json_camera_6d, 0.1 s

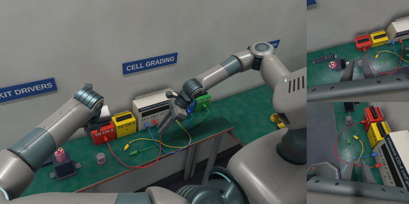R 36 130 1035, -51 72 47, -13 -60 79, 29. L -239 111 848, -19 43 88, 93 -20 31, 29. Camera 820, 3 -79 -61
{"right": {"position": [0.036, 0.130, 1.035], "rotation": [-0.851, -0.342, -0.399, -0.126, -0.604, 0.787], "gripper": 0.029}, "left": {"position": [-0.239, 0.111, 0.848], "rotation": [-0.311, -0.878, 0.363, 0.930, -0.204, 0.306], "gripper": 0.029}}

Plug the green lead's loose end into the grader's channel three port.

{"right": {"position": [-0.014, 0.153, 1.002], "rotation": [-0.806, -0.239, -0.541, -0.329, -0.579, 0.746], "gripper": 0.029}, "left": {"position": [-0.238, 0.111, 0.848], "rotation": [-0.311, -0.878, 0.363, 0.930, -0.204, 0.305], "gripper": 0.029}}
